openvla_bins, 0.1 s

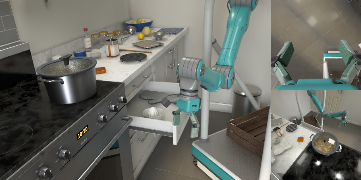R 179 150 911, -5 96 28, -44 -28 86, 96. Camera 1385, -8 -91 -40

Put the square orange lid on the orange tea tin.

128 128 128 128 128 128 255
